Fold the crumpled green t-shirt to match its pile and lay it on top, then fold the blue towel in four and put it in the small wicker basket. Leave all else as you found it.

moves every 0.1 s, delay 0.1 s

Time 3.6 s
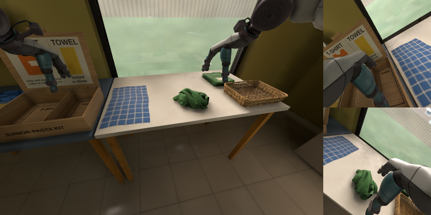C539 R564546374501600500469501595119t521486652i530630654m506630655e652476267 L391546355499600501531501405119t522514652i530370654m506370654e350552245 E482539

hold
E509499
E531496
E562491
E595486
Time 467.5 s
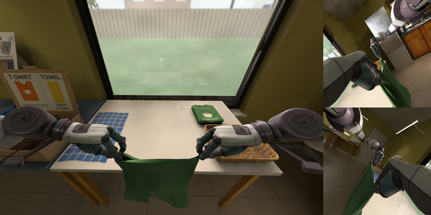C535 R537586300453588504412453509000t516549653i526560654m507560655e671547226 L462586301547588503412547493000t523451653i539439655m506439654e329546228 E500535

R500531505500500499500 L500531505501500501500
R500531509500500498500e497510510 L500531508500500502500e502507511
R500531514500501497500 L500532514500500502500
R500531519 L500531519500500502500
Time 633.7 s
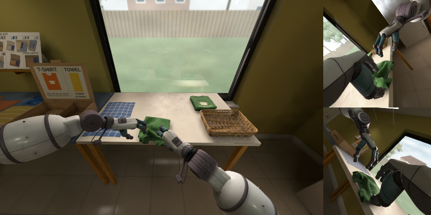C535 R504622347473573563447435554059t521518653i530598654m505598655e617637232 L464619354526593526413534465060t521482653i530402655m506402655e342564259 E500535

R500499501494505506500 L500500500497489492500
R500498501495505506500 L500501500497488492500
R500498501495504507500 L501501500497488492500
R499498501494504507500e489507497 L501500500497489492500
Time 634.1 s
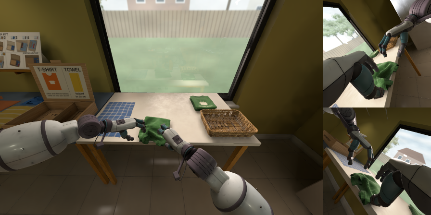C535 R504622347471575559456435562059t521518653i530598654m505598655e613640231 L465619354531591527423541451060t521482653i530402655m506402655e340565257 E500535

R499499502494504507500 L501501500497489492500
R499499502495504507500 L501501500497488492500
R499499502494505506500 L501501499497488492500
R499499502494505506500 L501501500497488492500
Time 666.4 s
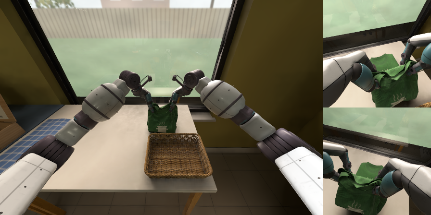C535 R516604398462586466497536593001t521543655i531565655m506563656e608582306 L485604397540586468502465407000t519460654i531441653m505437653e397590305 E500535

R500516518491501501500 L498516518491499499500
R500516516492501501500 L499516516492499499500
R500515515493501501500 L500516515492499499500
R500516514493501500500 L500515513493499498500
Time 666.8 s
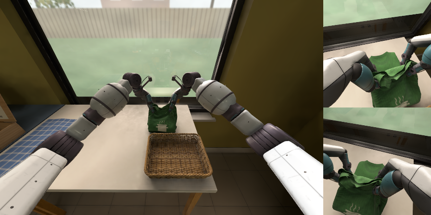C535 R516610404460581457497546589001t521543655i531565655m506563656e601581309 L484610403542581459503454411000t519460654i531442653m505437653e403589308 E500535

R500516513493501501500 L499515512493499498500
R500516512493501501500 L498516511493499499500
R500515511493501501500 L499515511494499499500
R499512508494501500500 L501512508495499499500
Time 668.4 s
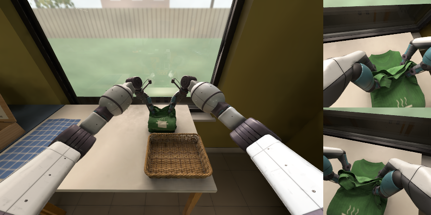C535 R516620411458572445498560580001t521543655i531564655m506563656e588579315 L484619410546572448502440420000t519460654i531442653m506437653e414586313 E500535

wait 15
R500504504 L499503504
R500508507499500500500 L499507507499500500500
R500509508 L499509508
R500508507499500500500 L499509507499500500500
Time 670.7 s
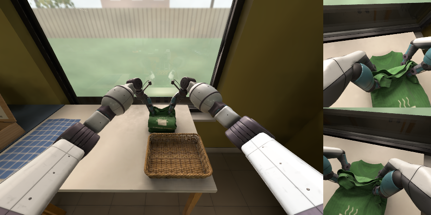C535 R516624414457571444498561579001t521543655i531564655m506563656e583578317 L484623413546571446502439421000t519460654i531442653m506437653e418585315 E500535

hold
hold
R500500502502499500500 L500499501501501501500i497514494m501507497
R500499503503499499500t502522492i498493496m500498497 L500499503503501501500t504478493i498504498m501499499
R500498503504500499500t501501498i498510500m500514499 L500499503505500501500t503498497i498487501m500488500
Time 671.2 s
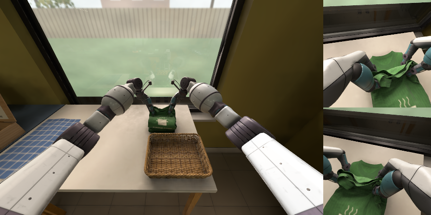C535 R516624414459573445498559580001t521543655i531565655m506563655e584579317 L484623414545573448502441420000t520459654i533442654m506437654e418585315 E500535

R499498503505500500500t500485499i499519501m500521501 L500499503505500501500t502511499i498475502m500482501e492501498
R500499503505500500500t500481499i499517500m500517499 L500499503505501500500t502516500i499477500m500477501
R500500503505500500500i500517499m500515499 L500499503504501500500t501516501i499478499m500484501
R500499503505500499500t500494499i500509499m500508499 L500500503504500501500t500507500i499490499m500488500
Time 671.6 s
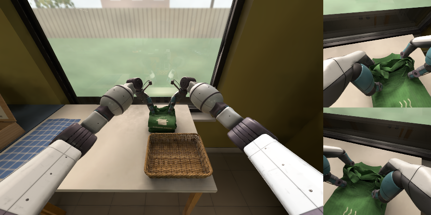C535 R516623416459577451498553585036t521528653i530584654m506584654e586580316 L483622415544577453502447415035t521472653i530416655m506416654e415585314 E500535

R500500503504499499500i500504500m500505500 L500501503505500501500t500501500m500492501
R499500504504499500500t500501500e505498499 L500501503505500500500m500494501
R499500503504500500500e506499498 L500500503504500500500i500501500
R500499503505500500500 L500500503504500501500
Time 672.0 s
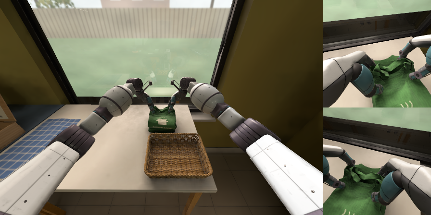C535 R516623417460580455498548587041t521527653i530588654m506589654e587580315 L484622416543580458502452412041t521473653i530411654m506411654e414586313 E500535

R500499503505500500500 L500500503504501501500m499497501
hold
L500500501501500500500m499499501
hold
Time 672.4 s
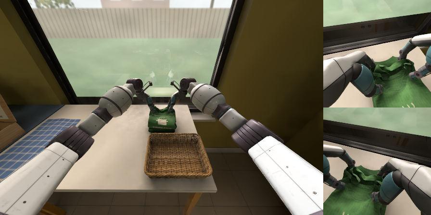C535 R516623419460582459498544590041t521527653i530588654m506589654e589580315 L483622417541582461502456410042t521473653i530412654m505409655e412587313 E500535

R500500500 Lm500501500
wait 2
Lm500501500
R500500504501499499500 L500500504501500500500
R500499508503499499500 L500500508503500501500m501501500
R499499513505499499500 L500499512505501501500
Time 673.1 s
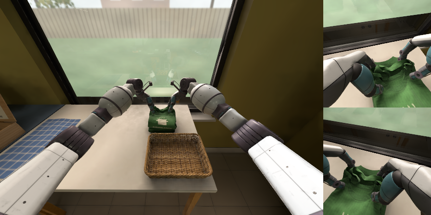C535 R516623419461582459497543590041t521527653i530588654m506589654e589580315 L483622418542583462503457410041t521473653i530412654m505411655e413587313 E500535

R500499516506500498500 L500498515506501502500m500501500
R500498517507500498500 L500497518506500502500
R500496517507500499500 L499497518507500502500
R500496518508500499500 L499496518508500501500
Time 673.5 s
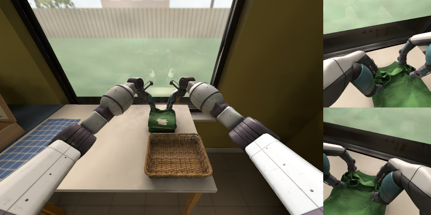C535 R516622426463586466497536593041t521527653i530588654m506589654e586579316 L483621425539586468503464407041t521473653i530412654m506412655e415585314 E500535

R499494519509500500500 L500495518509500500500
R499493515510500500500 L500493515510500500500
R500492510510500500500 L500492510510500501500
R500490504510500500500 L500490504510500501500
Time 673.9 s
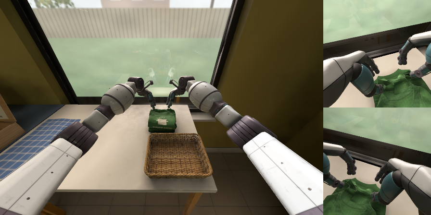C535 R516620434463590477497524597041t521527653i530588654m506589654e585578317 L483619433538590479502476403040t521473653i530412654m506412655e416584315 E500535

R500487500510500501500 L500487501510500500500
R500484499510500501500 L499485500510500500500
R500483499510500501500e518502492 L500484499510500500500e484503493
R500485499508500501500 L500486499508500500500
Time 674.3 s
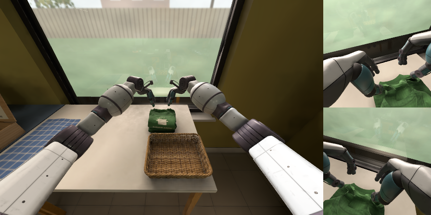C535 R516614436463593492497507600041t521527653i530588654m506589654e593580313 L483613435537593494503493400040t521473653i530412654m506412655e409586312 E500535

R501490499506500500500 L500489499506500500500
R500495499
L500499500
L499500501
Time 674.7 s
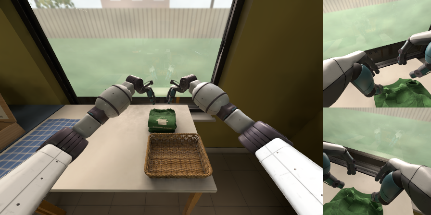C535 R516610435463593499497500600041t521527653i530588654m506589654e595581312 L483609435537593501503500400040t521473653i530412654m506412655e407587311 E500535

hold
hold
hold
R500500498502497499500 L500500498502503501500t500498500i500502501m500502500
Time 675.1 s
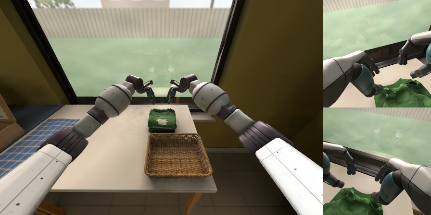C535 R516610435463593499497500600041t521527653i530588654m506589654e595581312 L483609435537593501503500400040t521473653i530412654m506412655e407587311 E500535

R501500496503494498500t500505500i500497500m500499500 L499500496503506502500t500495499i500501500
R502500493505491497500t500501500i500499500 L498500493504510503500t500498500
R502500492506487496500t500503500i500498500 L498500492506513505500i500501500
R503501491506486495500t501508498i500495499m500496499 L498500491507515505500
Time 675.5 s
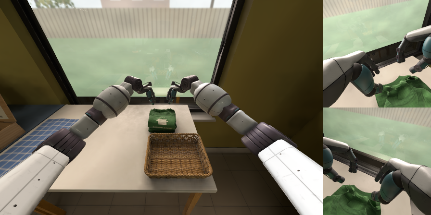C535 R517610433467595501483494598037t521530653i530587654m506588654e599581311 L482609432532595502488507401036t522470653i530413654m506414655e404588309 E500535

R503500490507486495500t501500500i500499500m500500501 L498500491506515505500
R503500490507486495500t500504500i500497500m500498500 L498500491506515505500
R502500490506486495500t499496501i500503500m500500501 L499500491506515505500
R502499490506486495500 L499500491506515505500
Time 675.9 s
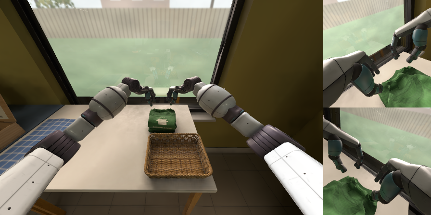C535 R518610429474596504465487593031t522533653i530584654m506586655e602582309 L481609429526596505468513406036t521470653i530414655m506414655e401588307 E500535

R502500490507486495500i500502500 L499500491506515505500
R501500490507486495500 L499501491507515505500e489497496
R501500490506486495500t500499500e508497497 L499501491507514505500e490497497
R501500491506486495500e508496497 L499500491506514505500
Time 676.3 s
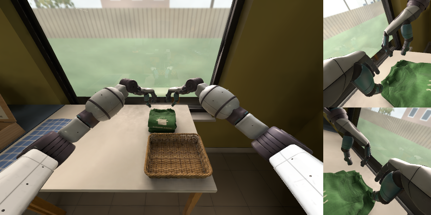C535 R519610425481598510442481580035t521530653i530586654m506586655e607582306 L480610425519598511445520419036t521470653i530414655m506414655e395587305 E500535

R500499491506486495500 L501501490505515505500
R500500490505485497500 L500502490505516503500
R501502490504485499500 L499502491503516501500
R501504490502484500500 L499504491502516500500
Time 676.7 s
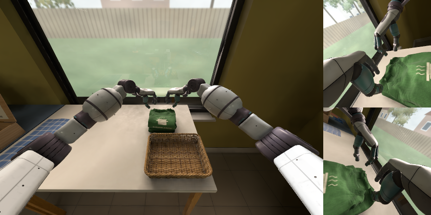C535 R519610421484598514427479565035t521530653i530586654m506586655e609582305 L480610421516598515429522433036t521470653i530414655m506414655e394587304 E500535

R501506490501484501500 L500505490501516498500
R501508490500483502500 L499508490500517498500
R501510490500483502500 L499510491500517498500
R500510492500483502500 L500510493500517498500
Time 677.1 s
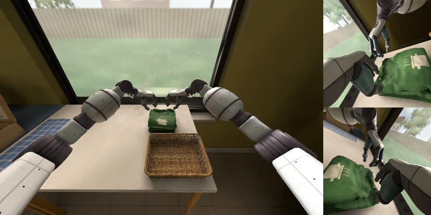C535 R519613416478597511413475542035t521530653i530586654m506586655e607585305 L480613416522597511414524456036t521470653i530414655m506414655e395589304 E500535

R500512494500484501500 L500511494500516498500
R500512497500488501500 L500511497500512499500
R500513499500493500500 L500512498500507500500
R499514499500496499500 L501513499500505500500
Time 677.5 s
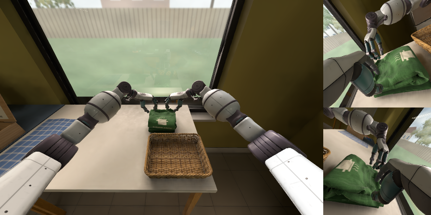C535 R519618414474596507407473526035t521530653i530586654m506586655e604587306 L480618414525596508408526472036t521470653i530414655m506414655e398590305 E500535

R500514499500497499500 L501514499500504500500
R500513500499497500500e496501502 L501512500500503500500
R499509501 L501509500e501499502
R499505501500499500500 L500505500e500498501
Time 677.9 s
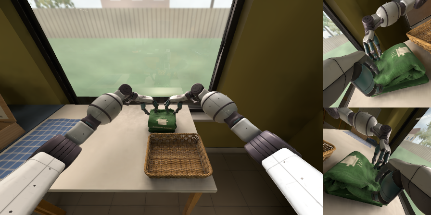C535 R519623414475597505406474521035t521530653i530586654m506586655e601588307 L481623414526596506406526477036t521470653i530414655m506414655e401592305 E500535

L500501500e500498501
R500500499 Le500500501
L500500500
hold
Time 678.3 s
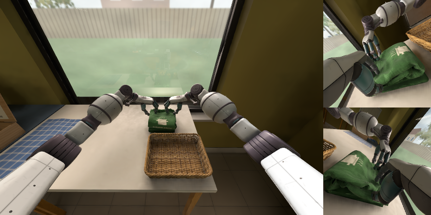C535 R519624414475597505406474521035t521530653i530586654m506586655e601588307 L481624414526596507406526477036t521470653i530414655m506414655e401592306 E500535

Rt500501500m500498499 Lt500498500i500502500m500502500
Rt500504500i500496500m500494499 Lt500495500i500506500m500505500
R499500500 L501501500t500495500m500505500
Rt500504500 Lt500495500i500506500m500505500
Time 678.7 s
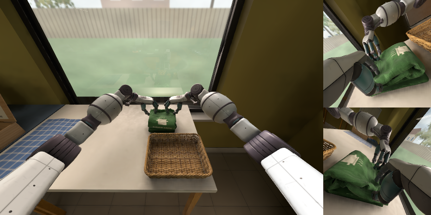C535 R519624414475597506406474521029t521533653i530583654m506581654e601588307 L481624414526596507406526477028t522467653i530419655m506418655e401591306 E500535

Rt500504500i500496500m500496500 Lt500495500i500506500m500506500
Rm500496500 Lt500495500i500506500
Rt500503500i500496500 Lt500495500i500506500m500506500
Rt500503500i500496500m500496500 Lt500495500i500507500m500506500
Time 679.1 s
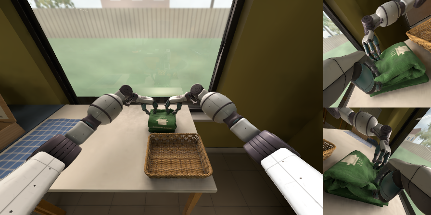C535 R519624414475597505406474521022t522536653i530580654m506577654e600588307 L481624414526596507406526477018t522462653i530424655m506423655e401592306 E500535

Rt500504500i500496500m500496500 Lt500495500i500507500m500506500
Rt500504500i500496500m500496500 Lt500495500i500507500m500506500
Rt500504500i500496500m500496500 Lt500494499i500508499m500506499
Rt500504500i500496500m500496500 Lt500494500i500508499m500506500
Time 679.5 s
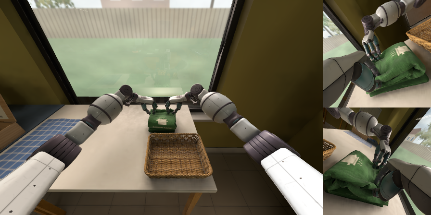C535 R519624414475597506406474521013t522540653i530575654m506573654e600588307 L481624414526596507406526477006t522457654i530431656m506430655e401592306 E500535

Rt500504500i500496500m500496500 Lt500494500i500508499m500506500
Rt500504500i500496500m500496500 Lt500494500m500505500
Rt500504500i500495500m500496500 Lt500496499m500502499
Rt499504500i500495500m500496500 Lt501486496i499510497m500504498
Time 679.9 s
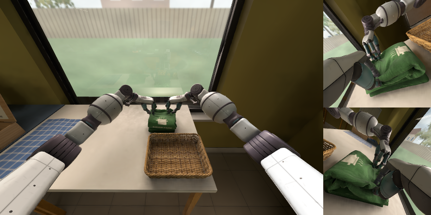C535 R519624414475597505406474521003t522546653i530570655m506568654e600588307 L481624414526596507406526477000t521456655i530436655m506437655e401592306 E500535

Rt499504500i500495500m500496500 Lt503476492i499516494m501506497
Rt500504500i500495500m500496500 Lt504469488i498521491m501509496
Rt500505500i500494499m500495500
Rt500506500i500494499
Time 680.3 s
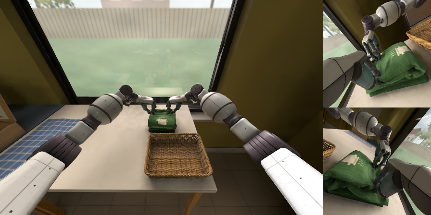C535 R519624414475597505406474521000t521548654i530566655m506563654e600588307 L481624414526596507406526477000t519452653i532436655m506442652e401592306 E500535

Ri500496499
Rt501512496i500490497m500498499
Rt502522492i499483494m500494497
Rt503530487i498477490m501491495
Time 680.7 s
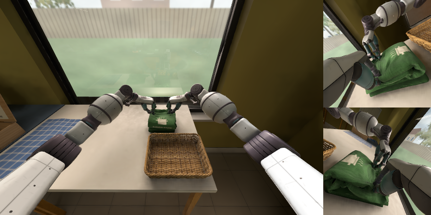C535 R519624414475597505406474521000t520550654i530565656m506560654e600588307 L481624414526596507406526477000t519451653i533436655m506442652e401592306 E500535

Rt504529488
hold
R499501500i495482492
L501501499
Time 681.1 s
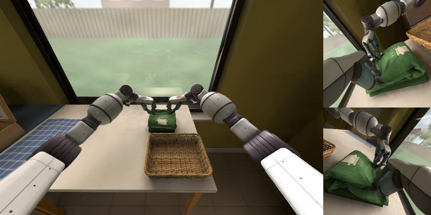C535 R519624414475597506406474521000t520553653i534561655m506559654e600588307 L481624414526596507406526477000t519451653i533436655m506442652e401592306 E500535

R499501500i494484493
Ri492487494
R499501499 L501501500
Ri493486494
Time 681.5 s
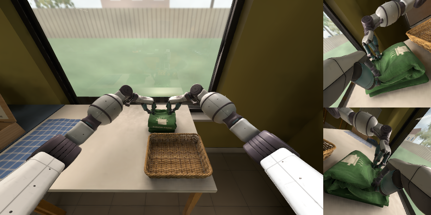C535 R518624414475597506406474521000t518555652i531562655m506562655e600588307 L481624414526596507406526477000t519451653i533436655m506442652e401592305 E500535

Ri497482492 L501501500
hold
R499501500 L501501500
R498501500
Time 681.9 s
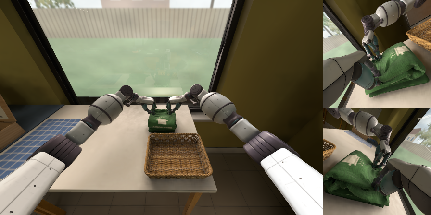C535 R518625413475597505406474521000t521555652i535560654m506561654e600588307 L482624414526596507406526477000t519451653i533436655m506442652e401592306 E500535

Ri493486493 L501501500
Ri493487494 L501501500
R500501500i494486493
Ri498483492
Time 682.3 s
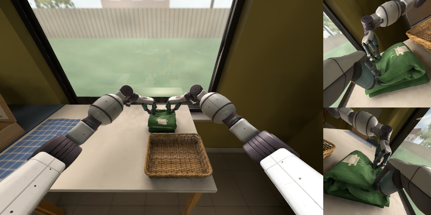C535 R517625413475597506406474521000t518556652i529562655m506562655e600588307 L482624414526596507406526477000t519451653i533436655m506442652e401592306 E500535

Ri500481492
Ri503481492
hold
hold
R500496502 L500497502
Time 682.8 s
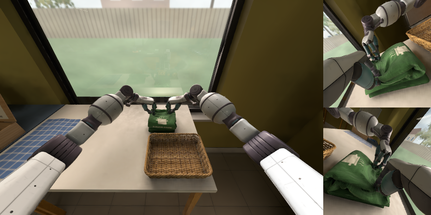C535 R517625413475597506406474521000t516555652i526562655m506563655e600588307 L482624414526596507406526477000t519451653i533436655m506442652e401592306 E500535

R501492504 L500493504
R501490506 L500490505
R500491506 L500489505
R500491505 L500489506
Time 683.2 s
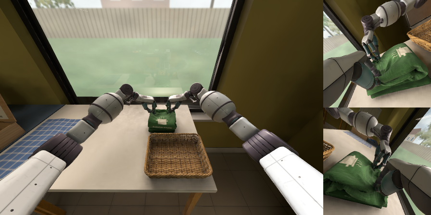C535 R518622415475597506406474521000t516555652i527562655m506563655e599587308 L482622415526596507406526477000t519451653i533436655m506442652e402591307 E500535

R500490505 L499490506
R500493503 L499493504
R500497501t505497501i503502500m500502499
hold
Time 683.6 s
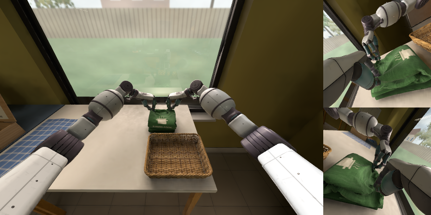C535 R518618417475597506406474521000t516555652i527562655m506563655e598585309 L482618417526596507406526477000t519451653i533436655m506442652e404588309 E500535

Rt504496501i503502500
Rt504506498i501494498m500498499
Rt503504498i500495498
Rt502499500i500499500m499500500
Rt502498500
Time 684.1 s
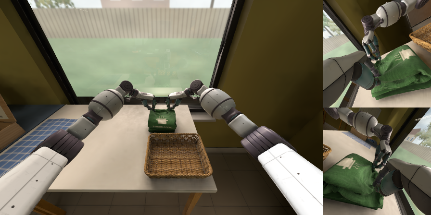C535 R518618417475597506406474521000t519554651i531565655m505564654e598585309 L482618417526596507406526477000t519451653i533436655m506442652e403588309 E500535

hold
R500500499500500499500t502494501i501505501m499505501
R500500498500499498500t501483501i502515501m499516502
R501499497500499498500t501476501i501522500m500516500
R500499496499499498500t500479501i499518501m501518500
